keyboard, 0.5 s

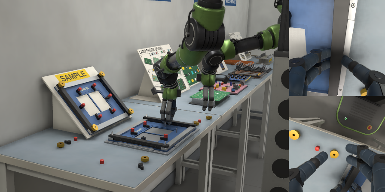R 265 386 1555, 0 100 -1, -3 -1 -100, 31, tips 0 -25 145, 12 24 147, -12 24 146. L 112 446 1540, -3 100 -7, 45 8 89, 13, tips 0 15 145, 12 -16 146, -12 -16 147. Base. Camera 468, 1 22 98, 100 -3 0

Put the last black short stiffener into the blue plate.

L> d1 f2 z13 thumb 0 31 12 index 0 -30 11 middle 0 -32 11
